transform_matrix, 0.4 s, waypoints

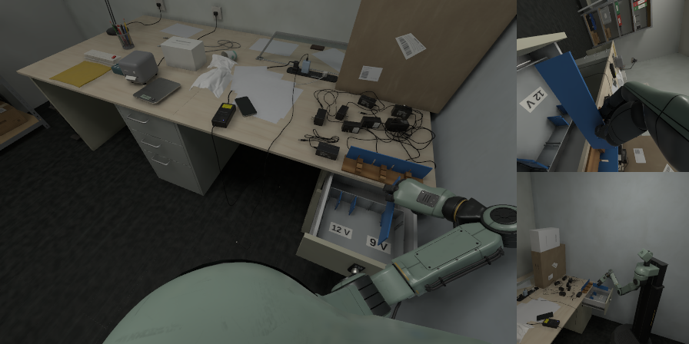R 315 -556 258, 50 -35 -79, 71 69 14, 0, tips 19 46 148, 31 62 150, 8 65 149, -13 51 67. Base. Head -18 52. Camera 101 -23 858, 59 -19 -79, -31 -95 0
matrix: -0.497 0.709 0.500 0.315 0.634 0.690 -0.348 -0.556 -0.592 0.144 -0.793 0.258; gripper: 0.000; thumb: 0.019 0.046 0.148; index: 0.031 0.062 0.150; middle: 0.008 0.065 0.149; ring: -0.013 0.051 0.067
base: 0.000 0.000 0.000
head: -0.314 0.904

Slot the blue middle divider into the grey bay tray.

matrix: -0.572 0.645 0.506 0.315 0.601 0.750 -0.277 -0.556 -0.558 0.145 -0.817 0.178; thumb: 0.022 0.060 0.143; index: 0.029 0.054 0.147; middle: 0.008 0.059 0.146
